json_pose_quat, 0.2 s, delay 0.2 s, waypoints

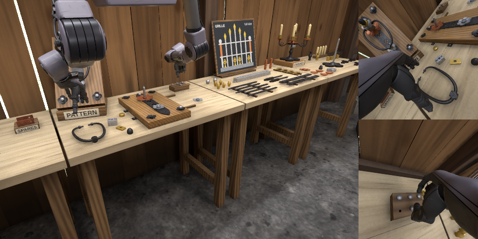R 491 -460 915, 6 -1 -100, 82 -57 5, 14, tips 15 26 108, 23 67 110, 5 43 74, -11 40 66, -27 37 60. L 160 220 974, 0 0 -100, -88 48 0, 96, tips 15 12 123, 26 -105 124, 5 -106 125, -16 -106 122, -40 -102 103. Base. Camera -821 331 1323, 77 -47 -43, -53 -85 -3
{"right": {"position": [0.491, -0.460, 0.915], "rotation": [0.018, 0.887, 0.461, 0.022], "gripper": 0.014, "thumb": [0.015, 0.026, 0.108], "index": [0.023, 0.067, 0.110], "middle": [0.005, 0.043, 0.074], "ring": [-0.011, 0.040, 0.066], "little": [-0.027, 0.037, 0.060]}, "left": {"position": [0.160, 0.220, 0.974], "rotation": [0.001, -0.510, 0.860, 0.000], "gripper": 0.096, "thumb": [0.015, 0.012, 0.123], "index": [0.026, -0.105, 0.124], "middle": [0.005, -0.106, 0.125], "ring": [-0.016, -0.106, 0.122], "little": [-0.040, -0.102, 0.103]}, "base": [0.000, 0.000, 0.000]}

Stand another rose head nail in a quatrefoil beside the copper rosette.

{"right": {"position": [0.522, -0.477, 0.910], "rotation": [0.023, 0.919, 0.394, 0.019], "index": [0.022, 0.067, 0.109]}, "left": {"rotation": [0.001, -0.514, 0.858, 0.000]}}
